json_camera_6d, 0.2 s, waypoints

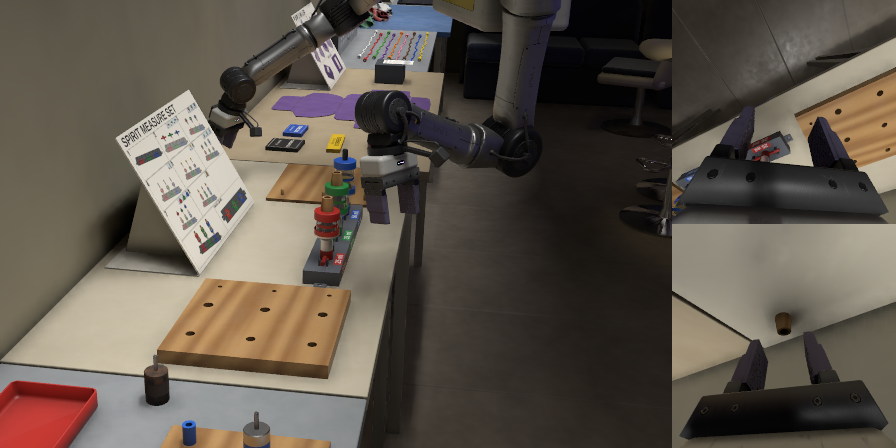R -303 -209 2273, -32 81 49, -47 31 -83, 46. L 102 -22 1507, 13 97 22, -71 24 -66, 67. Base. Camera 701, 2 -93 -36
{"right": {"position": [-0.303, -0.209, 2.273], "rotation": [0.821, 0.497, -0.282, -0.472, 0.311, -0.825], "gripper": 0.046}, "left": {"position": [0.102, -0.022, 1.507], "rotation": [0.694, 0.068, -0.716, -0.708, 0.240, -0.664], "gripper": 0.067}, "base": [0.000, 0.000, 0.000]}

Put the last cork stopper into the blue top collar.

{"right": {"position": [-0.306, -0.201, 2.278], "rotation": [0.820, 0.497, -0.283, -0.473, 0.310, -0.825], "gripper": 0.046}, "left": {"position": [0.102, -0.022, 1.506], "rotation": [0.694, 0.068, -0.716, -0.708, 0.241, -0.663], "gripper": 0.067}, "base": [0.000, 0.000, 0.000]}
